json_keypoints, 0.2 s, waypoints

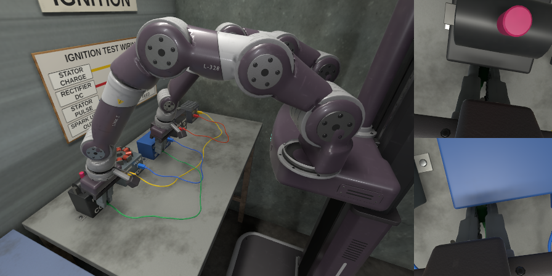R 557 47 50, 26 -1 -97, 0 -100 1, 12. L 557 338 53, 26 -1 -97, -1 -100 1, 12. Base. Camera 119 619 535, 32 -79 -53, -92 -39 1
{"right": {"points": [526.1, 47.3, 165.9, 557.4, 62.5, 50.0, 557.3, 30.8, 50.1]}, "left": {"points": [526.0, 339.0, 169.1, 556.6, 322.0, 53.3, 556.8, 353.6, 53.0]}, "base": [0.0, 0.0, 0.000]}

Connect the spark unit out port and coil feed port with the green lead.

{"right": {"points": [535.4, 47.4, 169.1, 571.6, 57.0, 54.7, 571.5, 37.0, 54.7]}, "left": {"points": [535.3, 339.3, 169.5, 571.0, 328.7, 55.0, 571.0, 348.7, 54.9]}, "base": [0.2, 0.0, 0.000]}
